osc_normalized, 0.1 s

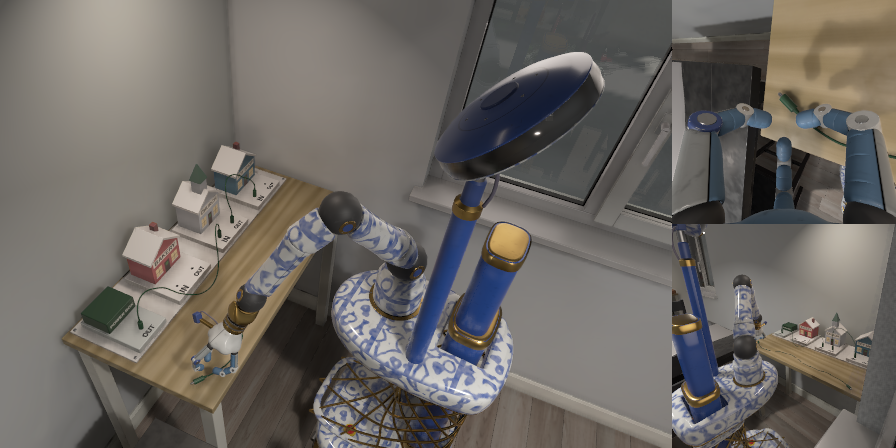R 408 440 56, 26 47 -84, -28 -80 -53, 31, tips 0 -23 133, 20 12 133, -20 12 133. Base. Camera -134 962 1277, 29 -67 -68, -88 -47 9

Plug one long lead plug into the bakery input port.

[0.000, 0.009, -0.013, 0.014, 0.016, -0.041, 0.57, 0.000, 0.000, 0.000, 0.000, 0.000, 0.000, 0.000, 0.000, 0.000, 0.000, 0.000, 0.000]
